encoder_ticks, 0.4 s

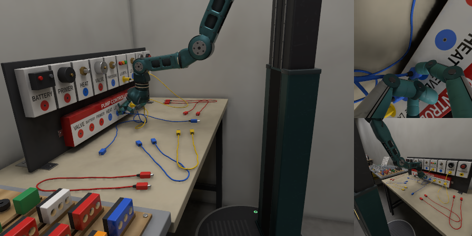R joints 16 17 66 0 -78 0, 569 -140 62, 69 -20 -70, 67 -19 72, 23, tips 0 27 114, 11 7 149, -16 9 151. Torso joints 818. Base. Camera 292 963 372, 3 -95 -30, -100 -1 -5
2229,2247,2800,2045,1164,2048,23,0,27,114,11,7,149,-16,9,151,818,0,0,2048

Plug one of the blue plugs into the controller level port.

2229,2247,2801,2045,1164,2047,41,0,27,113,27,15,148,-27,15,151,818,0,0,2048
